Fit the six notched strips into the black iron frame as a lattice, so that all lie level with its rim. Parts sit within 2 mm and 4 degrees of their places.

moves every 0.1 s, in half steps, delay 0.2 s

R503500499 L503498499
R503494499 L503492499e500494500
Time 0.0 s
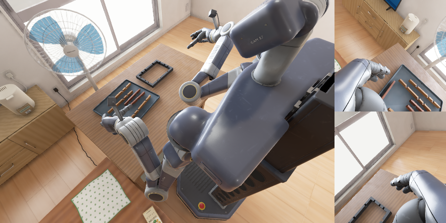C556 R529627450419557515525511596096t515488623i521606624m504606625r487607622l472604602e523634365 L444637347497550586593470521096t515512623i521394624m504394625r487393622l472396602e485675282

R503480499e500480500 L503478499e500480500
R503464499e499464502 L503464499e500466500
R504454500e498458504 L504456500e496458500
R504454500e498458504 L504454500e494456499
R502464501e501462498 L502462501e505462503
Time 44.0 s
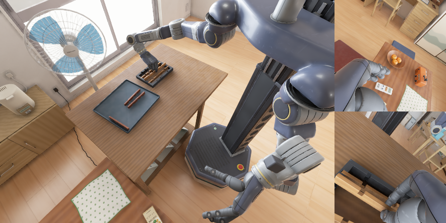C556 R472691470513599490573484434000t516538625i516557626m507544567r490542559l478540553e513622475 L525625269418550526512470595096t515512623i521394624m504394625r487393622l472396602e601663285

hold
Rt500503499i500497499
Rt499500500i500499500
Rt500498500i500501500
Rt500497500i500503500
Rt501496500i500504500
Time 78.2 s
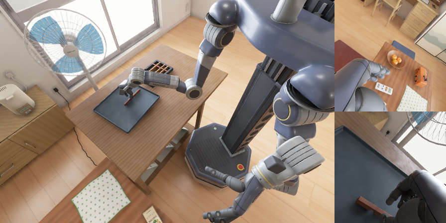C556 R435691413500600500417500556008t515531624i515563626m506544574r490540566l479539559e531667402 L525625268418550526512469595096t515512623i521394624m504394625r487393622l472396602e601663285

R502514501
R502506501
hold
hold
hold
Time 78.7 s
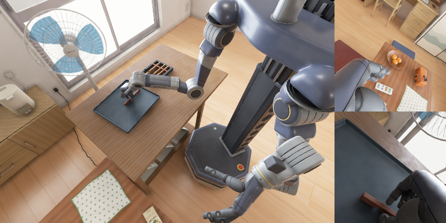C556 R435695413500600500417500556008t515531624i515563626m506544574r490540566l479539559e532667403 L525625268418550526512469595096t515512623i521394624m504394625r487393622l472396602e601663285

Rt500504500i501494500
hold
Rt500504500i501494500
Rt500504500i501494500
Rt499504500i500494500
Rt499504500i500496500
Rt500503499i501495498r500500499
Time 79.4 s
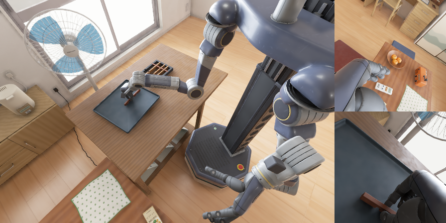C556 R435695413500600500417500556000t515535625i516556627m506544574r490540566l479539559e532667403 L525625268418550526512469595096t515512623i521394624m504394625r487393622l472396602e601663285

Rt501505498i502493497m500500497r500500497l500500498
R501492503i501493497
R502476501t501509498i501491498m500500497r500500497l501500497
R500456500i501492498m500500497r500500497
R500440500m500500497l501501498
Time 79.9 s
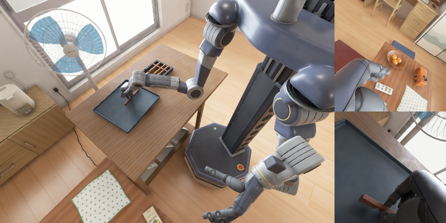C556 R435693413500600500418500557000t515536624i516555626m506544571r490540563l479539557e531667403 L525625268418550526512469595096t515512623i521394624m504394625r487393622l472396602e601663285

R502448501i501491497m500500497r500500497l500501498
R502476501t501509497i500494498m500500497r500501498
R501494503
hold
hold
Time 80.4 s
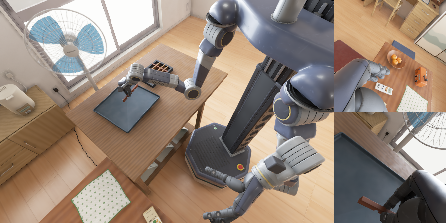C556 R435683413500600500417500556000t515534625i516552626m506544567r491541560l479540554e528666401 L525625268418550526512469595096t515512623i521394624m504394625r487393622l472396602e601663285

R505500507500506500500
R509498518500514500500
R520498540502532501500r499501499l500501499
R531498561502550501500
R538498574502562501500
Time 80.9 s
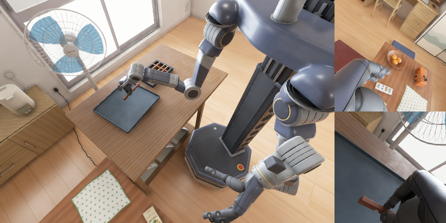C556 R437683417500600501426499567000t515534625i516552626m506544566r490541560l479540554e528666401 L525625268418550526512469595096t515512623i521394624m504394625r487393622l472396602e601663285

R539496581503568499500
R540498584503570499500
R542500585503572499500
R541500586501572498500
R542498585501570498500
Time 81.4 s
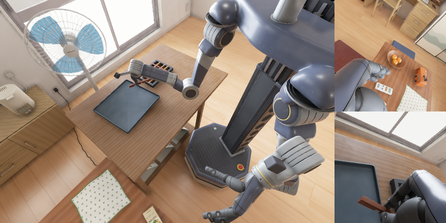C556 R448683439500600502481498598000t515534625i516552626m506544566r490542559l478541554e524664401 L525625268418550526512469595096t515512623i521394624m504394625r487393622l472396602e601663285

R542498585502570496500t503510498i501496499
R540500584502570496500
R539502581503568499500
R537506573503562499500
R528516555501544498500
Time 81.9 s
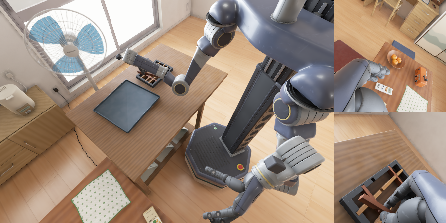C556 R459683462503600502547497588000t516535625i517554626m506544566r490542559l478541554e512658404 L525625269418550526512469595096t515512623i521394624m504394625r487393622l472396602e601663285

R517524533501528498500
R508524515
R504518505500502500500
R503510499
hold
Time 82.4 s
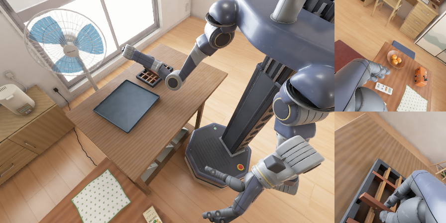C556 R464688471505600501567496574000t516535625i517554626m506544566r490542559l478541554e508656408 L525625269418550526512469595096t515512623i521394624m504394625r487393622l472396602e601663285

R502500501500500500500t500509497i500493498
hold
hold
R501500498497496501500
R503502499494492499500
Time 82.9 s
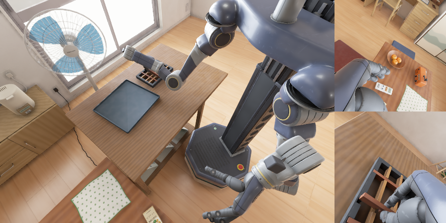C556 R464689471505600501567496574000t516536625i516554626m506544566r490542559l478541554e508656409 L525625269418550526512469595096t515512623i521394624m504394625r487393622l472396602e601663285

R502506501496494500500
R502508501
R502510501
R502510501
hold
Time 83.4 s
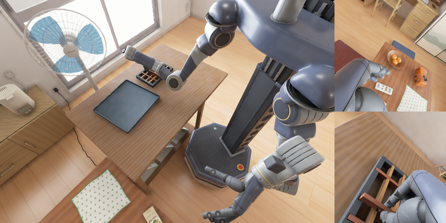C556 R464691471505600499564498577000t515536625i516554626m506544566r490542559l478541554e509656409 L525625269418550526512469595096t515512623i521394624m504394625r487393622l472396602e601663285

hold
hold
R502506501
R502512501
R502514501
R502514501
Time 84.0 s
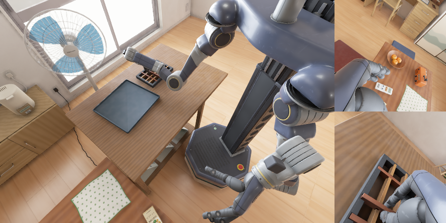C556 R464693471505600499564498577000t515536625i516554626m506544566r490542559l478541554e509657409 L525625269418550526512469595096t515512623i521394624m504394625r487393622l472396602e601663285

hold
hold
hold
Rt501507498i501495498
Rt500502500i500498500
Rt500499500i500501500
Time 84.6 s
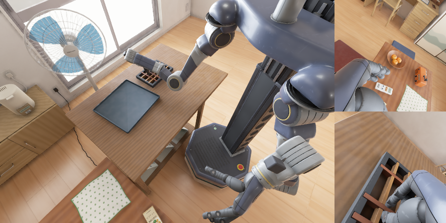C556 R464695471505600499564498577000t515535625i516554626m506544566r490542559l478541554e509657409 L525625269418550526512469595096t515512623i521394624m504394625r487393622l472396602e601663285

Rt500498500i500502500
R503500499t500497499i499503500
Rt500496500i499504500
Rt500493500i499509500m500500502r500499503l500500502
Rt500497500i499507500m500501504r500499505
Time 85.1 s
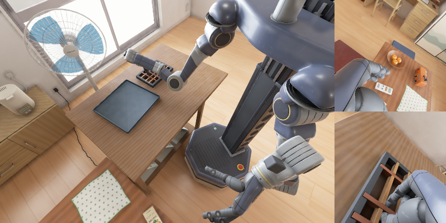C556 R464695471505600499564498577004t515532625i516557626m506544566r490542559l478541554e510657409 L525625269418550526512469595096t515512623i521394624m504394625r487393622l472396602e601663285

Rt500501499i500504499l501498503
Rm500501503r500499503l501498503
R502494501t500502500m500500502r500500502l501499503
R502472501m500500502r500500502l500500502
R500444500l500500502e483486494
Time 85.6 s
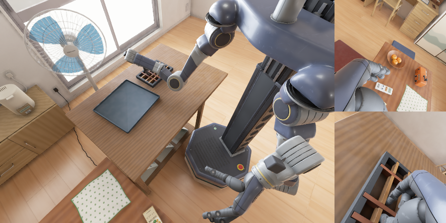C556 R464695471505600499564498577009t515530624i516563625m507545571r490540565l479539558e509657409 L525625269418550526512469595096t515512623i521394624m504394625r487393622l472396602e601663285

R503412499500498500500m500500502e471472478
R508390493502494501500e467464458
R531398475510484503500m500499501e502488445
R555420459517474506500m500499501e554528447
R573454446523464512500
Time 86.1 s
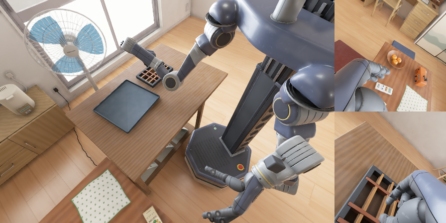C556 R466671468504600502559496580008t515531625i516563625m507544573r490540566l479539560e505652400 L525625269418550526512470595096t515512623i521394624m504394625r487393622l472396602e601663285

R582486437525456513500
R573498446522460514500
R554500460514470512500
R542502470512476508500
R540504471510478507500
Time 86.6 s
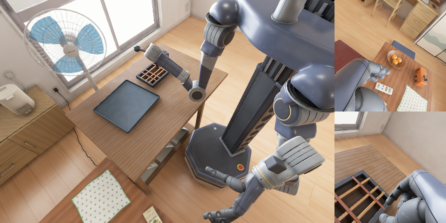C556 R484665454487597521530484594008t515531625i516563625m507544574r490540566l479539560e541669402 L526625268418550526512469595096t515512623i521394624m504394625r487393622l472396602e601663285

R539500473509478509500
R536498478509480509500e570500581
R532500481505484507500e560494554
R530504482502488505500e555490528
R526504480502488505500e552488527
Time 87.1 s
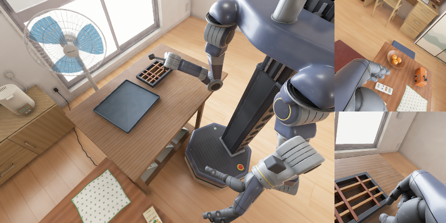C556 R494665447475593526514477596008t515531625i516563625m507544574r490540566l479539560e564671422 L526625269418550526512469595096t515512623i521394624m504394625r487393622l472396602e601663285

R524502481503488506500e550486530
R524500483505488507500e549484532
R525500486503488506500e549480532
R525500486503486506500e549476532
R526500484503486508500e553472532
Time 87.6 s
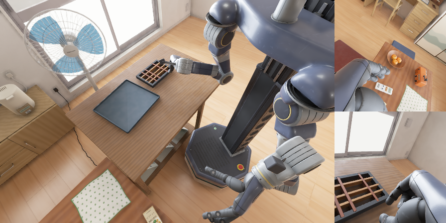C556 R500665442466590526504474596008t515531625i516563625m507544574r490540566l479539560e578667430 L525625268418550526512469594096t515512623i521394624m504394625r487393622l472396602e601663285

R527502482503486508500e554468530
R517500489502490505500e539476516
R506500497e519490498
R502500501500500500500e505498494
hold
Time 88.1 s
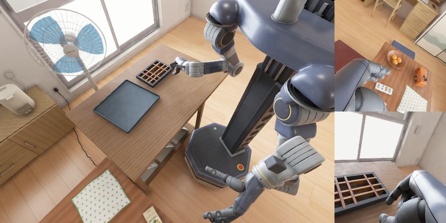C556 R505665438459588524496471596008t515531625i516563625m507544574r490540566l479539560e589660435 L526625268418550526512469595096t515512623i521394624m504394625r487393622l472396602e601663285

hold
hold
hold
hold
hold
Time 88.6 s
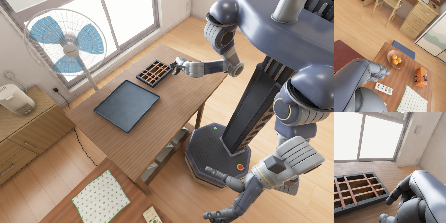C556 R505665438459588525496471596008t515531625i516563625m507544574r490540566l479539560e589660435 L526625268418550526512469595096t515512623i521394624m504394625r487393622l472396602e601663285

hold
hold
hold
hold
hold
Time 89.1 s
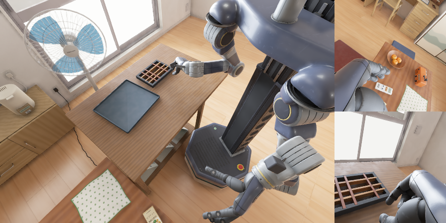C556 R505665438459588525496471596008t515531625i516563625m507544574r490540566l479539560e589660435 L525625268418550526512469595096t515512623i521394624m504394625r487393622l472396602e601663285

done
